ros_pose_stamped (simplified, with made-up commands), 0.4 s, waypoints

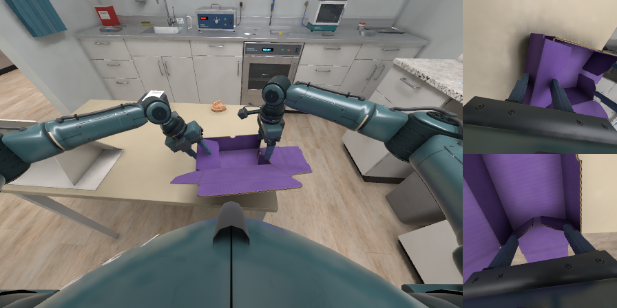R 501 -117 890, 2 0 -100, 99 11 2, 87. L 477 104 877, 7 -44 -90, 9 -89 45, 42. Base. Head 0 49. Camera 105 0 1294, 66 0 -75, 0 -100 0
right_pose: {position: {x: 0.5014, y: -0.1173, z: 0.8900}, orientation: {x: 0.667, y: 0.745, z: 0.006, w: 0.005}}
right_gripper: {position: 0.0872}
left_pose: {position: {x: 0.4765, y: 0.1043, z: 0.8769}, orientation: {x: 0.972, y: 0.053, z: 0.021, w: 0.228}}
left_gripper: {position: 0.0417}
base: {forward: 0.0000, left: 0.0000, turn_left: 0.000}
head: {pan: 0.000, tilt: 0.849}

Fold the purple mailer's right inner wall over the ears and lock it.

right_pose: {position: {x: 0.4991, y: -0.1167, z: 0.8780}, orientation: {x: 0.666, y: 0.746, z: 0.000, w: -0.001}}
right_gripper: {position: 0.0880}
left_pose: {position: {x: 0.4761, y: 0.1088, z: 0.8499}, orientation: {x: 0.995, y: 0.059, z: 0.007, w: 0.076}}
left_gripper: {position: 0.0301}
base: {forward: -0.0001, left: 0.0001, turn_left: 0.001}
head: {pan: 0.002, tilt: 0.848}
